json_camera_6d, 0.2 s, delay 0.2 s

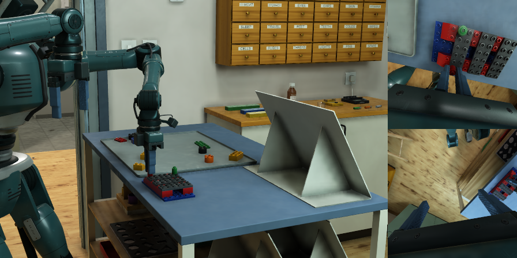R -298 -49 1247, 0 98 21, 33 -20 92, 110. L -131 120 1547, 0 98 21, 42 19 -89, 14. Base. Camera 503, 0 -98 -21
{"right": {"position": [-0.298, -0.049, 1.247], "rotation": [-0.946, -0.072, 0.317, 0.325, -0.199, 0.924], "gripper": 0.110}, "left": {"position": [-0.131, 0.120, 1.547], "rotation": [0.909, -0.085, 0.407, 0.416, 0.193, -0.888], "gripper": 0.014}, "base": [0.000, 0.000, 0.000]}

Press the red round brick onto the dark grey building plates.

{"right": {"position": [-0.298, -0.049, 1.247], "rotation": [-0.946, -0.072, 0.317, 0.325, -0.199, 0.924], "gripper": 0.110}, "left": {"position": [-0.131, 0.126, 1.549], "rotation": [0.909, -0.087, 0.407, 0.416, 0.192, -0.889], "gripper": 0.007}, "base": [0.000, 0.000, 0.000]}
